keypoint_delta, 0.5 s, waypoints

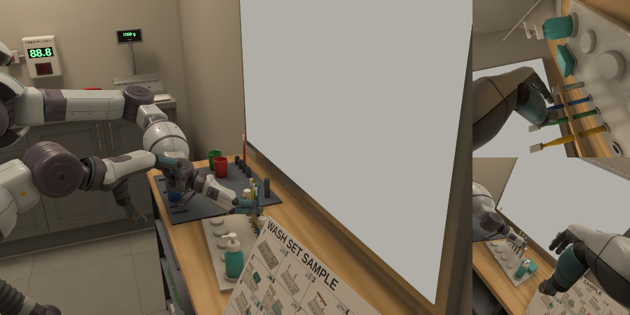R -191 415 845, 34 89 31, 67 -46 58, 85, tips 21 5 153, 33 111 155, 9 111 154. L 22 634 1210, 84 41 35, -41 6 91, 8, tips 22 -38 153, 23 -79 155, 9 -55 88. Base. Camera 762, -2 36 93, 100 5 0

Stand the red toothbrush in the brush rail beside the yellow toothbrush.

R500500500503498502497502497t500500500i500500500m500501500 L471425493502501495498501503t500500500i500501500m500500504 B500500500
